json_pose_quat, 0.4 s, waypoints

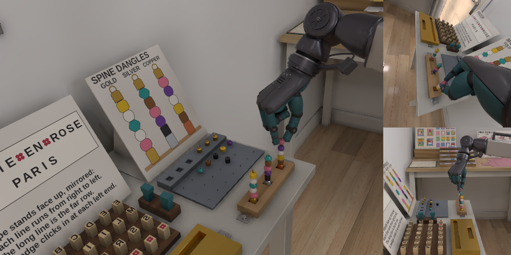R 637 198 892, -8 -3 -100, 27 96 -5, 0, tips 16 39 121, 16 63 122, 7 32 72, -8 29 65, -17 31 57. Base. Camera 186 635 1300, 76 -39 -51, -51 -85 -11
{"arm": {"position": [0.637, 0.198, 0.892], "rotation": [0.037, -0.137, -0.990, 0.022], "gripper": 0.000, "thumb": [0.016, 0.039, 0.121], "index": [0.016, 0.063, 0.122], "middle": [0.007, 0.032, 0.072], "ring": [-0.008, 0.029, 0.065], "little": [-0.017, 0.031, 0.057]}, "base": [0.000, 0.000, 0.000]}

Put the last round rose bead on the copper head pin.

{"arm": {"position": [0.637, 0.198, 0.888], "rotation": [0.036, -0.138, -0.990, 0.022], "thumb": [0.017, 0.047, 0.118], "index": [0.016, 0.058, 0.121], "middle": [0.007, 0.032, 0.071], "ring": [-0.009, 0.029, 0.063], "little": [-0.016, 0.031, 0.059]}}
